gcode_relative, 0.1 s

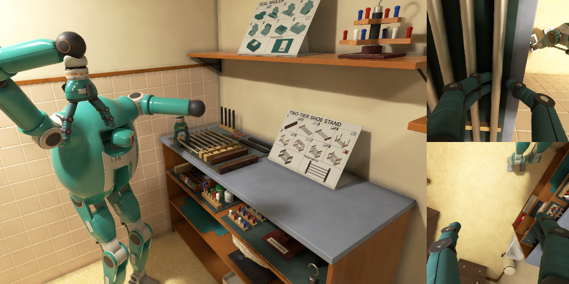R 400 -311 1251, 0 0 -100, -1 100 0, 126, tips 0 -75 146, 12 74 147, -12 74 147. L 106 509 867, 1 3 -100, -46 -89 -3, 23, tips 0 22 146, 12 -17 146, -12 -18 146. Base. Camera 1112 -783 1485, -48 80 -36, 87 50 -4

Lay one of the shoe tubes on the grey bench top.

T2 G91 G1 X0.0 Y0.0 Z0.0 A0.0 B0.0 C0.0 S27.2
T2 M100 (middle) 0.0 -1.5 0.9
